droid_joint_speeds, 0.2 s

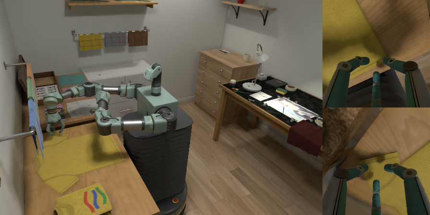R joints 94 25 -89 54 -127 112 69, 657 -239 851, 5 0 -100, -22 97 -1, 44, tips 0 -30 147, 26 15 146, -26 15 146. L joints 91 -11 -82 98 -130 121 -23, 336 -155 852, 0 0 -100, -1 -100 0, 38, tips 0 27 146, 23 -13 147, -23 -13 147. Torso joints 219. Base. Camera 642 1220 1822, -41 -76 -50, -89 45 4

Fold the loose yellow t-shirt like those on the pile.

[-0.09, -0.07, -0.02, -0.18, 0.02, -0.05, -0.07, 0.69, 0.000, 0.000, 0.000, 0.000, 0.000, 0.000, 0.000, 0.000, 0.000, -0.10, 0.02, -0.09, -0.02, -0.06, -0.09, 0.00, 0.73, 0.000, 0.000, 0.000, 0.000, 0.000, 0.000, 0.000, 0.000, 0.000, 0.000, 0.000, 0.000, 0.00]
